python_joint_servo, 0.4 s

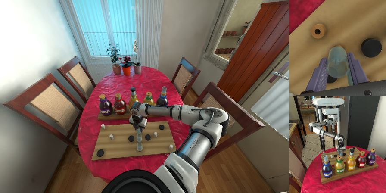R joints 66 93 -107 121 83 -74 88, 643 -51 827, 1 -1 -100, -53 -85 0, 35. Torso joints 667. Base. Head -11 40. Camera 253 -17 1468, 75 -15 -64, -20 -98 0
arm.servo_j([1.146, 1.627, -1.875, 2.113, 1.450, -1.283, 1.540])
arm.gripper.move(0.035)
torso.move(0.667)
base.move(0.000, 0.000, 0.000)
head.move(-0.199, 0.698)

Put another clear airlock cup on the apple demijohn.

arm.servo_j([1.170, 1.705, -1.749, 2.118, 1.584, -1.351, 1.499])
arm.gripper.move(0.031)
torso.move(0.668)
